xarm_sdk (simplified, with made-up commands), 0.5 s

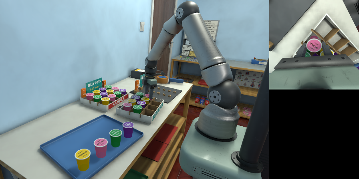R 460 -251 828, 0 0 -100, -77 64 0, 53. Base. Camera 49 720 1262, 44 -83 -35, -87 -48 4
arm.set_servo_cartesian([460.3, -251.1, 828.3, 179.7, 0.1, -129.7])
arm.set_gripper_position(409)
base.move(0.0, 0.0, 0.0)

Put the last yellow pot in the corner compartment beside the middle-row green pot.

arm.set_servo_cartesian([460.3, -251.1, 832.0, 179.7, 0.1, -129.7])
arm.set_gripper_position(532)
base.move(0.0, -0.2, 0.0)
